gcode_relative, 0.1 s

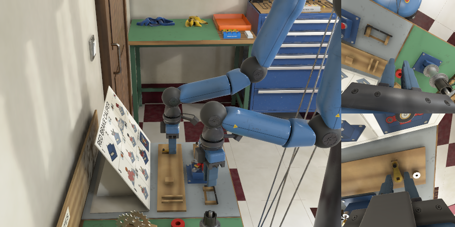R 515 -149 29, 0 1 -100, -2 -100 -1, 28. L 412 201 141, 0 0 -100, -24 97 0, 19. Base. Camera 556 1164 881, -2 -88 -47, -100 3 -1

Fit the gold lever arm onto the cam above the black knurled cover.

T1 G91 G1 X0.0 Y0.0 Z0.0 A0.0 B0.0 C0.0 S0.2
